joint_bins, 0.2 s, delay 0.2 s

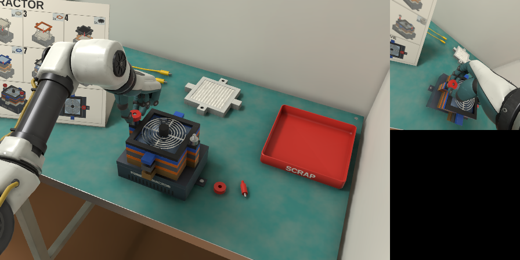R joints 1 34 109 25 -71 15, 451 -383 145, 0 -1 -100, 100 -7 0, 19, tips 16 30 124, 24 65 125, 6 64 125, -9 41 57, -21 40 52. Torso joints 451. Base. Camera -125 -735 733, 68 25 -69, 39 -92 6

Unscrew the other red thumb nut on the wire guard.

149 133 103 181 103 42 11 128 128 128 128 128 128 128 128 128 128 128 128 128 128 128 128 128 128 128
